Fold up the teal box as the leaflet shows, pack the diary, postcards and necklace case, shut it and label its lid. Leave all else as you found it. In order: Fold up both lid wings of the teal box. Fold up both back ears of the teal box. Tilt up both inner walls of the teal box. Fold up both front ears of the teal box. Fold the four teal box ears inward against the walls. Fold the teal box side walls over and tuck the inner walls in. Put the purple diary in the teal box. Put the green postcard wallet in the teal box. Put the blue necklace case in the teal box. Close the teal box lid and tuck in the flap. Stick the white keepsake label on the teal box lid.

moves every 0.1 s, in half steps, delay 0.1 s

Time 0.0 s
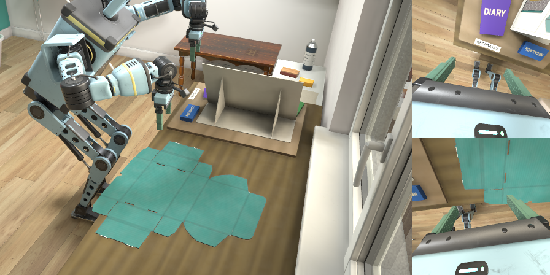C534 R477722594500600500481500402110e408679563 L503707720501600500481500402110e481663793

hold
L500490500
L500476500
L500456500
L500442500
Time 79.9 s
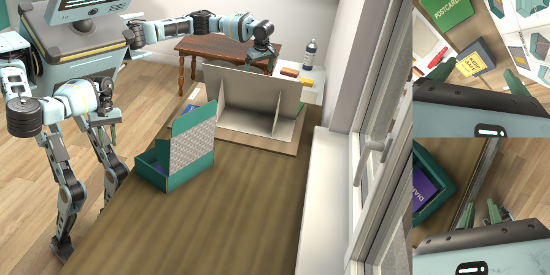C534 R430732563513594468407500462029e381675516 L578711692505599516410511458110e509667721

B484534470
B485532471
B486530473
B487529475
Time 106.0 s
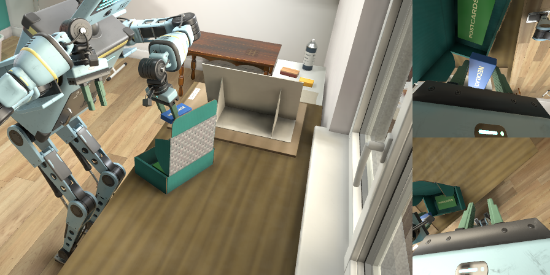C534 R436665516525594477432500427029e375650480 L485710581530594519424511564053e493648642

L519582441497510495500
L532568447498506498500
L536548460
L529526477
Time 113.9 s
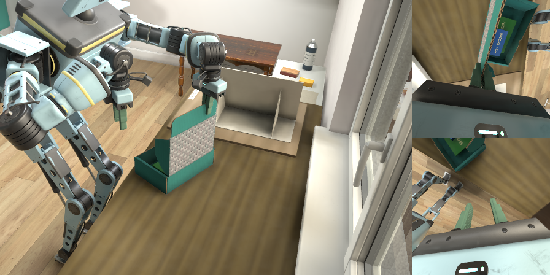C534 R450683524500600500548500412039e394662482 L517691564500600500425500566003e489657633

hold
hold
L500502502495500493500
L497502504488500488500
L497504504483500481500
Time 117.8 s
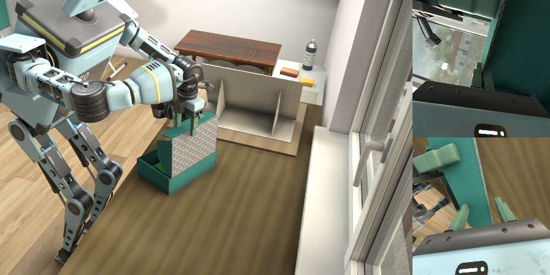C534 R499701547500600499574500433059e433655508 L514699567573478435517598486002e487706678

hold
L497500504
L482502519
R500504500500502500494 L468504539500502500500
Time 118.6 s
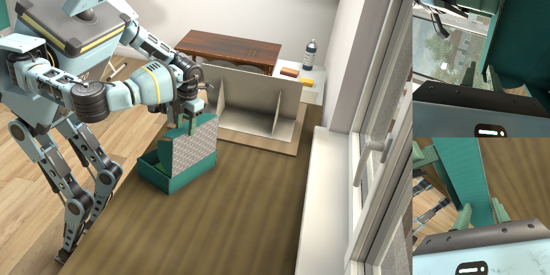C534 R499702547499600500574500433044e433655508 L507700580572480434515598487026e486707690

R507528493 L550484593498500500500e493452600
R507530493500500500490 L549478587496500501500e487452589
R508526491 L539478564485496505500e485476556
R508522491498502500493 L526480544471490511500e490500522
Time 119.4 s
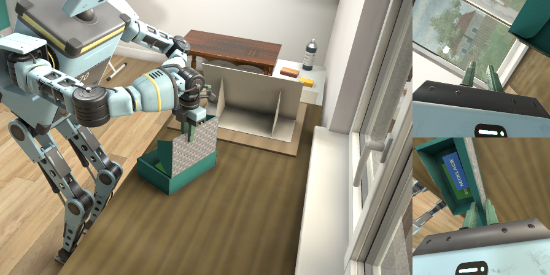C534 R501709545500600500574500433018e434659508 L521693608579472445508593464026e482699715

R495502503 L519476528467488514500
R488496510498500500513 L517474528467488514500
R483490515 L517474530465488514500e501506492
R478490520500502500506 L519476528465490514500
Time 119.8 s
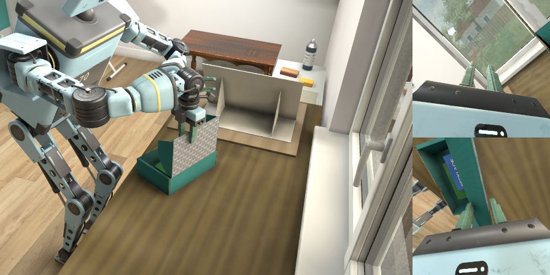C534 R500708546500600500574500433039e433659508 L525687615586469460502581442026e481701714

R473496525e493492493 L519474528467490514500
R468506529500500500503 L517476530466488516500
R463518532 L517476530467488514500
R463530534498500500503 L517480528467488514500
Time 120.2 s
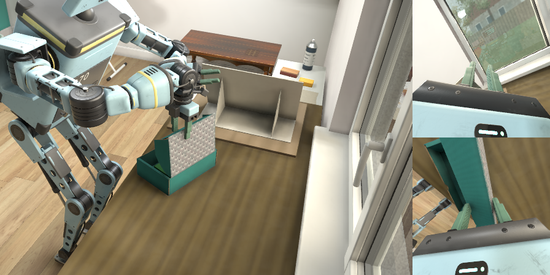C534 R494708551500600500574500432049e432658506 L529681621592471475499563423026e481702712

R465540532493500493500 L519482530467488514500
R466544530487500485500 L519482530465488514500e505504487
R468548527480500478500 L517482530465488514500e507502487
R473550523476500475500 L517484530467490514500
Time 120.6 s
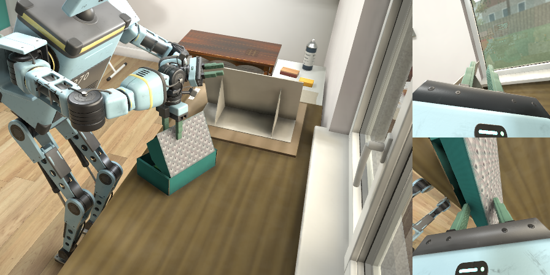C534 R487714558507600494574491433053e431660505 L532677628597476490501541409026e481704709

R478550518476500475500 L519488530466490516500
R485544515476500475500 L519490530466488516500
R490532510482500478500 L519492528467488514500
R495522507487500483500 L519492530465488514500
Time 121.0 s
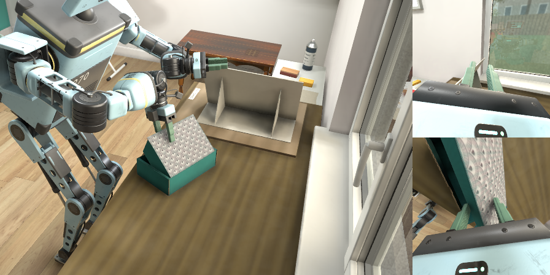C534 R482723562525594476569465437053e433663508 L536674634599487502505517402026e482705706

R497512504 L517494530467488514500e504502489
L517496530467488514500e506500489
R500502500500500500500e502492500 L520498532465488514500
L520500534467486514500
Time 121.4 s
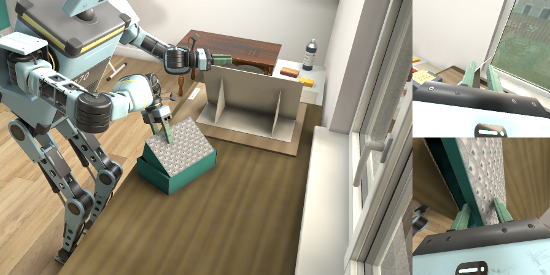C534 R481726563532590470566456439053e434665509 L540672641599499513513492401026e482706703

L520502536467486514500
L520502534467486512500
L520506536467486512500
L520508536467486514500
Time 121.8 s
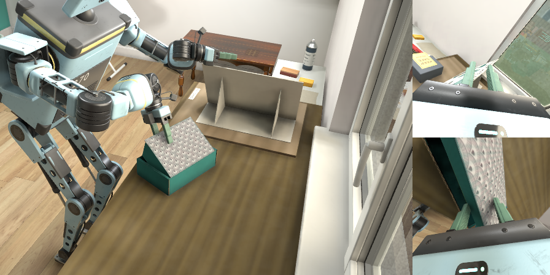C534 R481726563532590470566456440053e434663509 L544673648597514521524469408026e482708700

L520510534467486514500e500502490
L520512534467486514500
L520514534467486514500
L520516534467486512500
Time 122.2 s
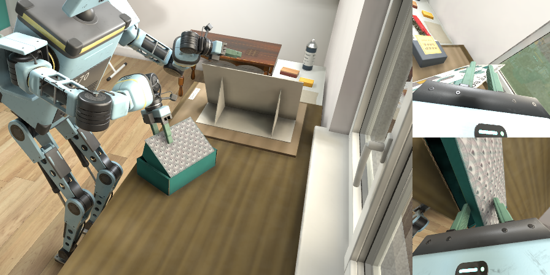C534 R481726563532590470566456440053e434663509 L549675656592530525537451421026e482709698

L520516536467486512500
L518518534469486512500
L510512520482492509500
L503504505493498503500
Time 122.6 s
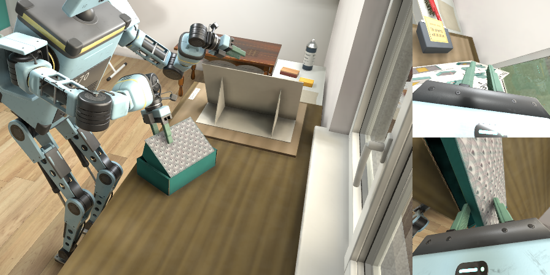C534 R481726563532590470566456440053e434663509 L553678664586545525550438440026e481712695

hold
hold
L510506514487494506500e502498500
L517514530473488511500
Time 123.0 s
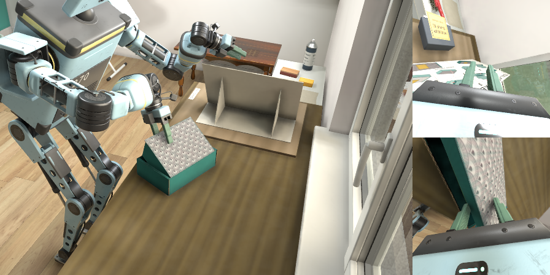C534 R481726563532590470566456440053e434663509 L553679664585547525552437442026e481712694

L520518534467486514500
L520520534467486514500
L520518532467486512500
L520518532467486512500
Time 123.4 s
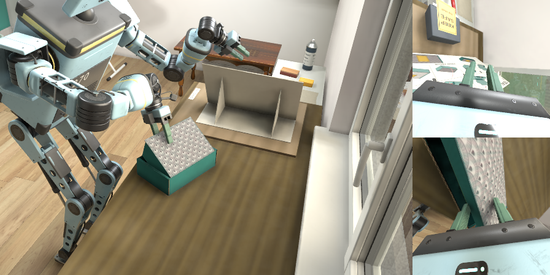C534 R481726563532590470566456440053e434663509 L557682671578560520562431463026e482712692

L518516532467486514500
L518516534467486514500
L516518532467486514500
L516518532467486514500e509490496
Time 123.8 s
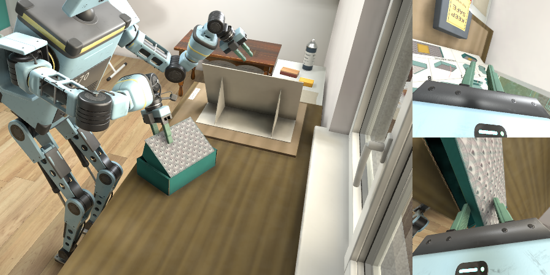C534 R481726563532590470566456440053e434663509 L562686678569571511572432487026e483711688

L514516531467486512500
L514516531467486512500
L513518529467486514500
L512518531467486514500
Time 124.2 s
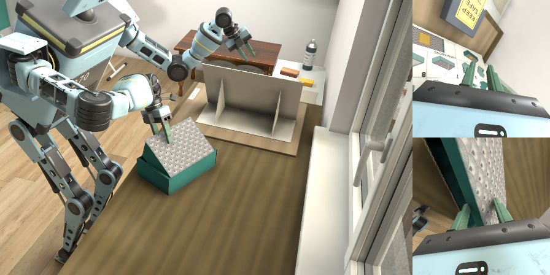C534 R481726563532590470566456440053e434663509 L565690685561579499579439512026e485709687

L510518532467486512500
L510518532467486512514
L509516530467484512500
L507516528469484512500
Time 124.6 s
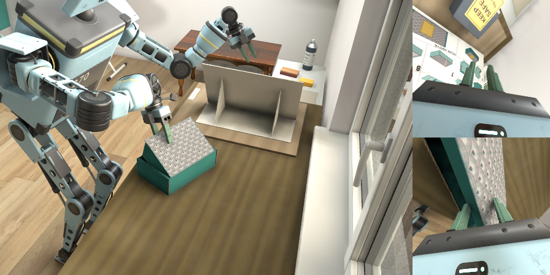C534 R481726563532590470566456440053e434663509 L568694692554583483582454534033e487706686

L507514528470484510500
L507514528468482510500
L505514527468482510500
L503516527468482510500
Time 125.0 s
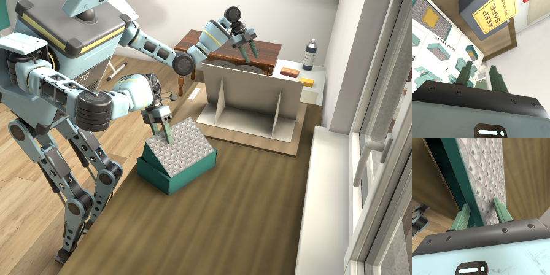C534 R481726563532590470566456440053e434663509 L569697698550581469580471553040e489702687

L503516527468482510500
L503514527468482510500
L503514527468482510500
L503514527470482510500
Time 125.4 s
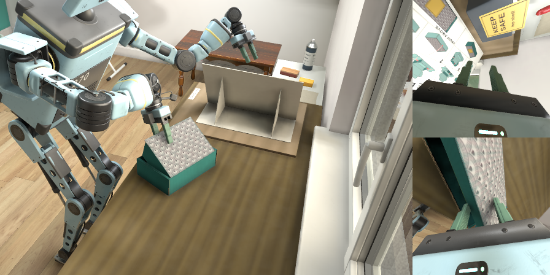C534 R481726563532590470566456440053e434663509 L570700704548576456573493568040e491700688

L501514527470482510500
L501516529468482510500
L501516529468482508500
L499514528468480508500
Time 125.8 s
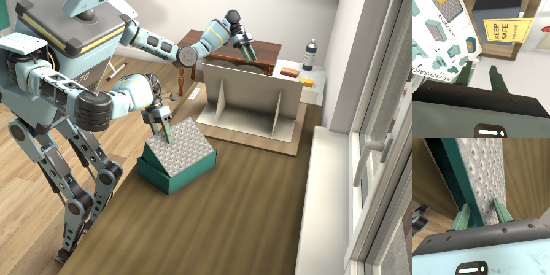C534 R481726563532590470566456440053e434663509 L570703710549567445563516576040e491697691

L499514528468480510500
L498514530468482510500
L498516530468484510500
L499516528468482510500
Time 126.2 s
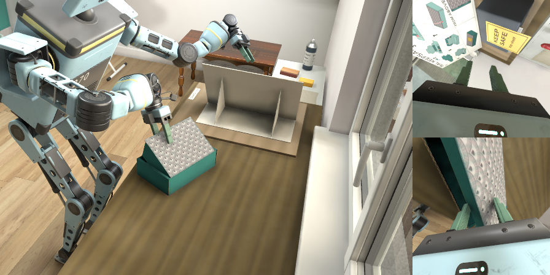C534 R481726563532590470566456440053e434663509 L570706716553556436550540577040e491696695

L500514531470482510500
L500516531470482510500
L498514530468482510500
L498516530468482510500
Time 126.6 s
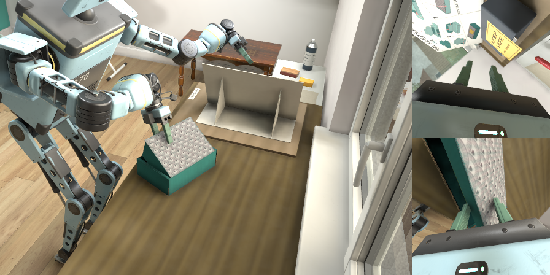C534 R481726563532590470566456440053e434663509 L570710723558544431537561570040e490695700

L500514533470482510500
L500514533470482510500
L500516533468482510500
L500516531468482510500
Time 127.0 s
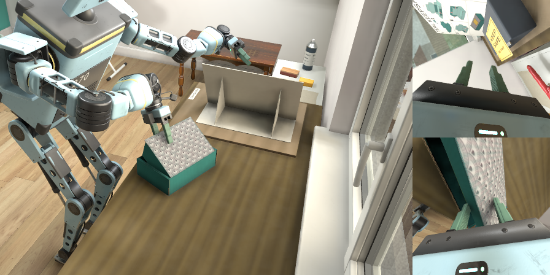C534 R481726563532590470566456440053e434663509 L570713730564531430523579557040e489694706

L499512526474486507500
L499508518483490505500
L500504510
L502502502498498502500
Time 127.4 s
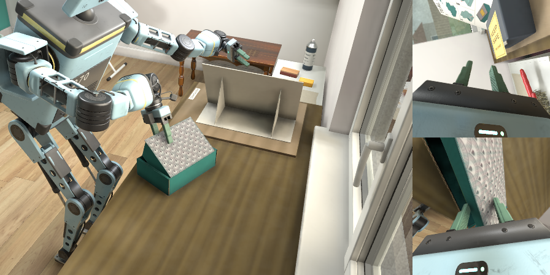C534 R481726563532590470566456440053e434663509 L570716735570521432513590541040e487694710

hold
hold
hold
R493510507498498500497
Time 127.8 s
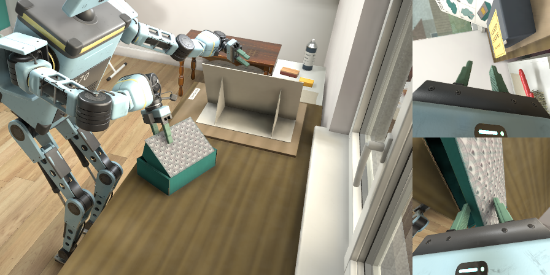C534 R481726563532590470566456440053e434663509 L570716736571521432512591540040e487694710

R487520514500496500500
R485522515507496507500
R488522512515498515505
R488522512522500525500
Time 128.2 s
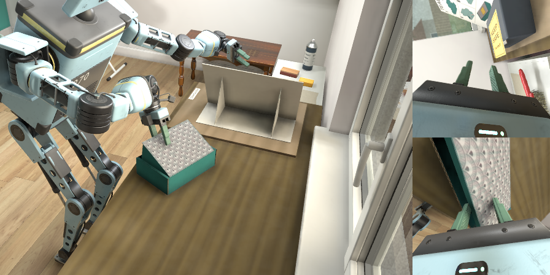C534 R479729566530591473569460440050e435665510 L570716736570521432512591540040e487694710

R486522510525500529506
R488522510527500530500
R488524508525500529500
R493524507520500524500
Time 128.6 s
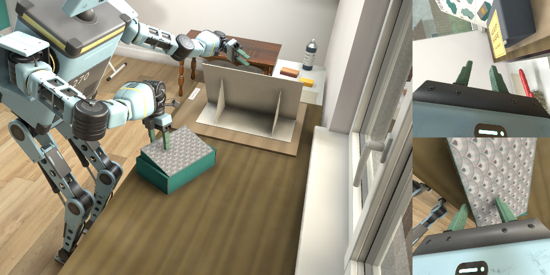C534 R476734568511599491574486435062e432670507 L570716736570521432512591540040e487694710

R495524503515500517500
R498520502508500510500
R498518500
R500512500
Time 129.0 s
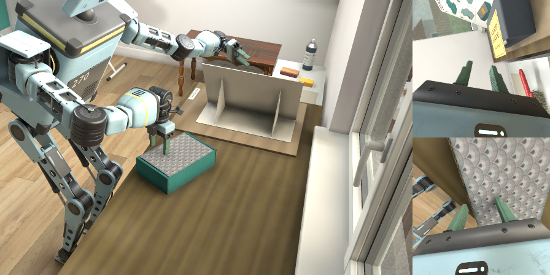C534 R475738569500600500575500434062e430674506 L570716736570521432512591540040e487694710

hold
hold
R500500500
R498480500
R499456496500500500466
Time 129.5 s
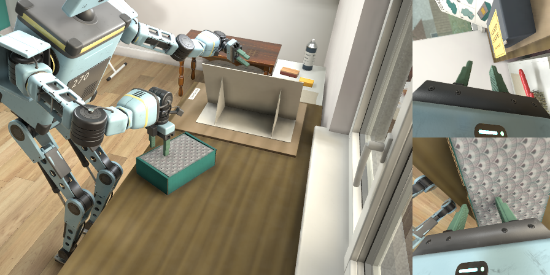C534 R475739569500600500575500434062e430674507 L570716736570521432512591540040e487694710

R504434476e491458482
R507426454
R510428435
R513436423
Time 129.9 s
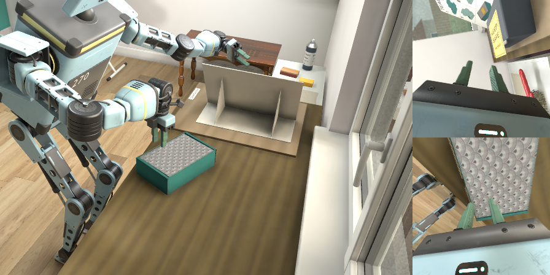C534 R476726564500600500575500434027e428667503 L570716736570521432512591540040e487694710

R513440421
R511442423
R510452437
R507466454
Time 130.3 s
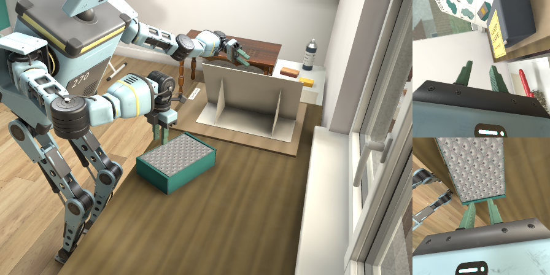C534 R478713547500600500575500434028e421660496 L570716736570521432512591540040e487694710

R503484476
hold
R502500500
hold
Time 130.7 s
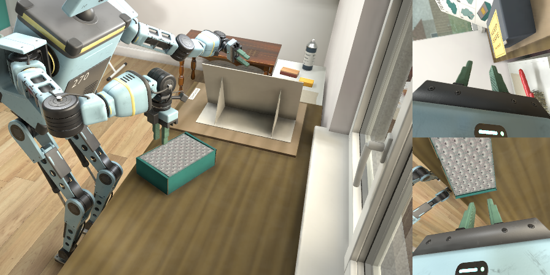C534 R479708541500600500575500434028e418659494 L570716736570521432512591540040e487694710

hold
R500500500
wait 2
R500506500e502516500 L500506500e498510500
R500522500e506560501 L498524500e498530500
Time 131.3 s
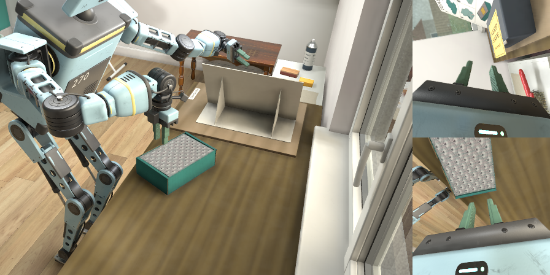C534 R479708541500600500575500434028e418658494 L570716736570521432512591540040e487694710

R498542502502500502500e509600504 L498542500502500502500e498548498
R500550500e509610506 L500548500e500554498
R500546498e509602508 L502546502e500552500
R500540500e508594510 L502538502e500550498
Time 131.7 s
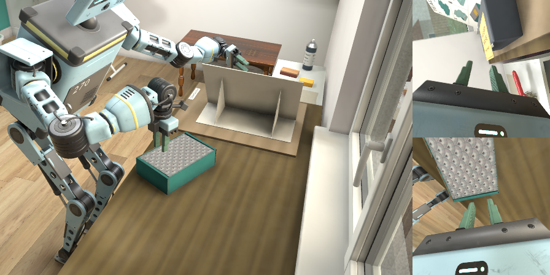C534 R479718541499600501575501434028e420676495 L570725736570523432511590541040e486703710

R500526500498500498500e510578512 L500524500498500498500e503546496
Re508550512 Le501526496
L500500500
hold
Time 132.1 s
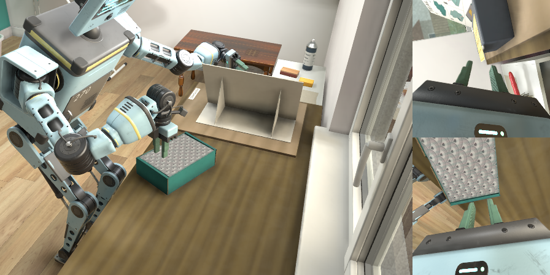C534 R479722541500600500575500434028e421693497 L570729736570521432512591541040e486712710

R500502500 L500502500
hold
L502502498500500500488
L505502495
L512502490
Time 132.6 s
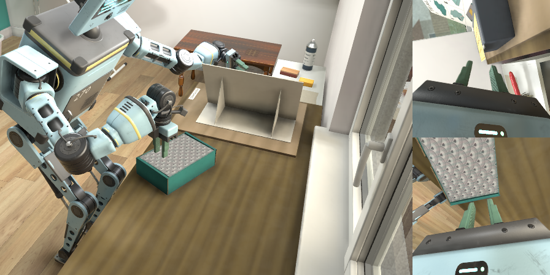C534 R479722541500600500575500434028e421693497 L570729736570521432512591541035e486712710

L520504481
L525506476
L525506474
L525506476
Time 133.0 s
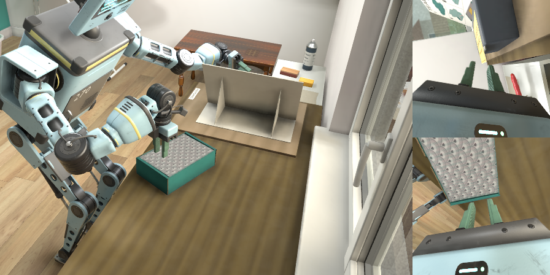C534 R479722541500600500575500434028e421693497 L574730732570521432512591541028e487711709

L522506482
L515504487
L507502493
hold
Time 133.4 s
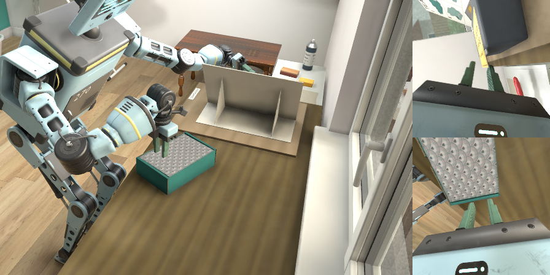C534 R479722541500600500575500434028e421693497 L578731728570521432512591541028e488710708

hold
L500500500500500500472
hold
hold
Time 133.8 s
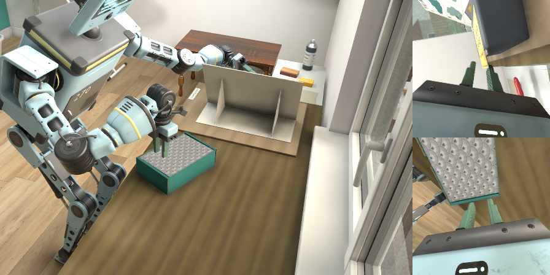C534 R479722541500600500575500434028e421693497 L579731728570521432512591541018e489710708

hold
hold
hold
hold
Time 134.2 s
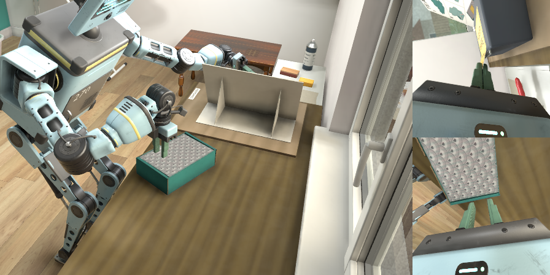C534 R479722541500600500575500434028e421693497 L578730727570520432512591539000e489709708

hold
L499498504
L497482507
L492462511
L487448514
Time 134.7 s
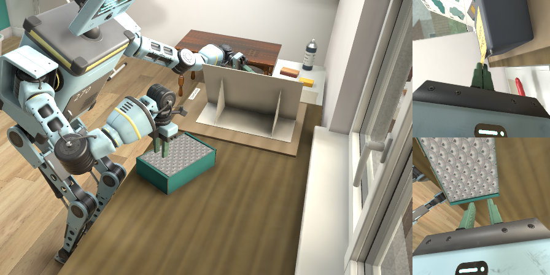C534 R479722541500600500575500434028e421693497 L578729728570521432512591540000e489710707

L485444515
L479442523
L467442532
L458444541
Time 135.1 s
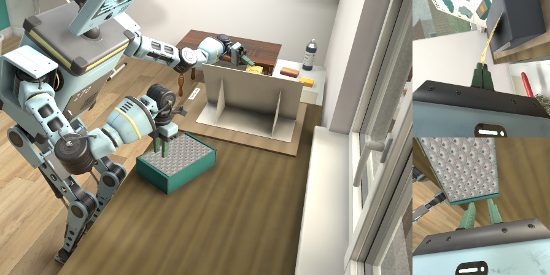C534 R479722541500600500575500434028e421693497 L575717732570521432512591541000e491707706

L460452539
L472466527
L487484514
L495496503
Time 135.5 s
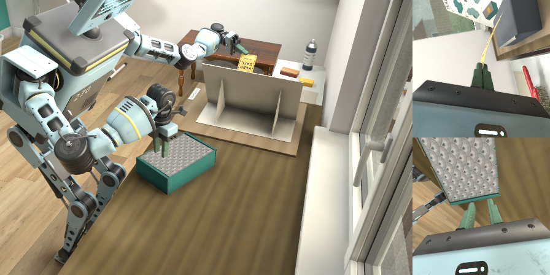C534 R479722541500600500575500434028e421693497 L567707739571521432512591541000e491704709

hold
hold
hold
hold
B498497503
